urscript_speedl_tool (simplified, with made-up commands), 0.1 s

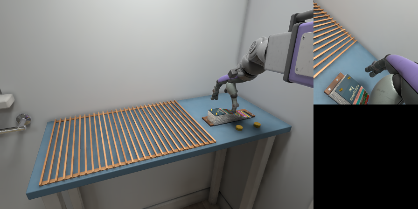R 240 315 631, 1 100 0, -37 0 93, 91, tips 15 -6 122, 24 101 120, 6 100 123, -8 31 78, -18 32 70. Base. Camera 396, 0 45 89, 100 1 0

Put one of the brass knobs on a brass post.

speedl(in_tool([-0.015, -0.040, 0.011, 0.00, 0.00, -0.88]), a=5)
rq_move(54)
set_thumb([0.000, 0.037, -0.002])
set_index([-0.001, -0.032, -0.003])
set_middle([0.000, -0.035, -0.001])
set_ring([0.000, 0.000, 0.000])
set_little([0.000, 0.000, 0.000])
set_base([0.000, 0.000, 0.00])
